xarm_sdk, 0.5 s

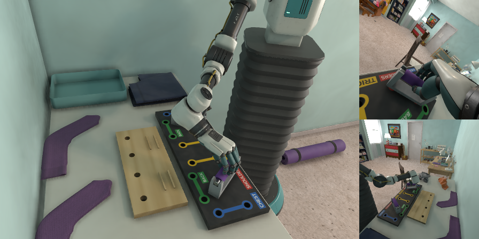R 563 -198 101, 15 30 -94, 38 86 33, 25, tips 17 27 124, 23 67 126, 4 67 126, -12 66 121, -28 61 109. Base. Camera 1179 -298 706, -81 -9 -59, -16 99 7
arm.set_servo_cartesian([563.2, -198.4, 100.8, 160.5, 0.9, 156.0])
arm.set_gripper_position(217)
arm.move_thumb(16.8, 27.4, 123.9)
arm.move_index(23.1, 66.9, 126.1)
arm.move_middle(4.4, 67.0, 125.8)
arm.move_ring(-12.2, 65.6, 121.1)
arm.move_little(-28.0, 61.1, 109.1)
base.move(0.0, 0.0, 0.0)

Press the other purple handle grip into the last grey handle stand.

arm.set_servo_cartesian([563.1, -197.8, 95.6, 160.2, 1.0, 155.9])
arm.set_gripper_position(94)
arm.move_thumb(16.5, 49.3, 116.9)
arm.move_index(20.9, 53.2, 122.1)
arm.move_middle(4.2, 60.2, 122.9)
arm.move_ring(-12.3, 63.6, 121.1)
base.move(-0.1, 0.0, 0.0)
